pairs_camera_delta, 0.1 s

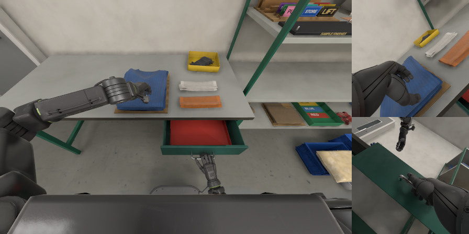R 143 237 659, -21 -38 90, -12 -90 -41, 0, tips 54 80 67, 19 68 88, 4 70 93, -11 66 89, -26 57 76. L -133 -93 557, 12 41 90, -14 91 -40, 38, tips 13 -14 104, 18 -64 105, 3 -65 105, -11 -65 102, -23 -67 92. Base. Head 0 54. Camera 684, 0 -58 -82

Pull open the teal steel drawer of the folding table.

R: position x=+0 y=+13 z=-9 rotation rx=+0.8 ry=+0.2 rz=+0.8 grip=+1 thumb thumb_x=-1 thumb_y=+1 thumb_z=+0 index index_x=+0 index_y=+0 index_z=+0 middle middle_x=+0 middle_y=+0 middle_z=+0 ring ring_x=+0 ring_y=-1 ring_z=+1 little little_x=+0 little_y=-4 little_z=-1 | L: position x=+0 y=+0 z=+0 grip=+1 thumb thumb_x=+0 thumb_y=+0 thumb_z=+0 middle middle_x=+0 middle_y=+0 middle_z=+0 ring ring_x=+0 ring_y=+0 ring_z=+0 little little_x=+0 little_y=+0 little_z=+0 | base forward=+0 left=+0 turn_left=+0.0
